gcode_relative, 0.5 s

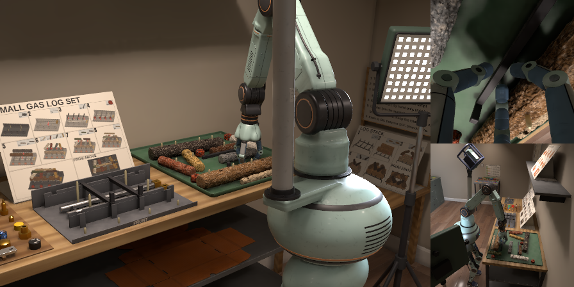R 390 -108 32, 5 0 -100, -100 1 -5, 25, tips 0 -22 147, 18 10 147, -18 10 146. Base. Camera -848 1095 636, 73 -62 -30, -64 -77 3

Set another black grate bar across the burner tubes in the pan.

G91 G1 X0.0 Y0.0 Z0.0 A0.0 B0.0 C0.0 S48.6
M100 (index) 0.4 -0.1 -0.2
M100 (middle) -3.6 1.7 -0.3
